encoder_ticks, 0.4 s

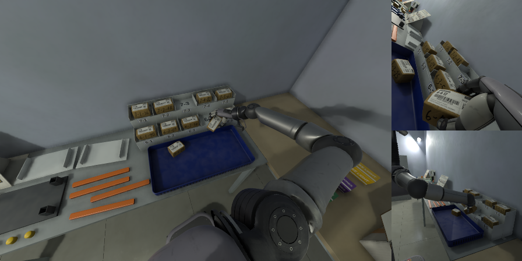R joints 110 93 52 94 -31 -37 -68, 472 -351 161, 23 32 -92, 80 47 36, 45, tips 13 10 104, 18 67 105, 3 67 105, -11 67 102. Torso joints 821. Base. Head -29 52. Camera 116 -40 686, 54 -30 -79, -49 -87 0
3301,3108,2636,3114,1701,1632,1272,45,13,10,104,18,67,105,3,67,105,-11,67,102,821,0,0,2048,1718,2639

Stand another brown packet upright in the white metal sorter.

3199,2922,2616,2895,2004,1704,1539,30,11,25,102,18,60,105,3,61,104,-10,64,102,821,0,0,2048,1718,2639
